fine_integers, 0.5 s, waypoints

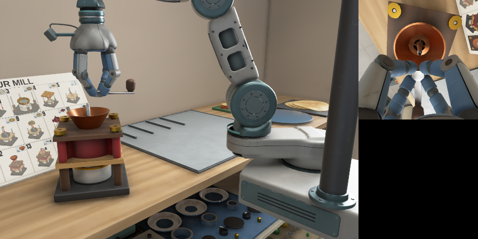R 459 384 260, 0 0 -100, 40 -92 0, 17, tips 0 -16 156, 16 0 156, 0 19 157, -20 0 157. Base. Camera -265 818 397, 68 -69 -26, -71 -70 0
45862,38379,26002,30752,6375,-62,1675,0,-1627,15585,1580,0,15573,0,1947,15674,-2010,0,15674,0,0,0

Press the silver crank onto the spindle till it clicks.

47150,40596,27212,31231,3567,-64,186,0,273,14485,-1220,100,13773,0,-1449,13375,1390,100,13374,0,1,1
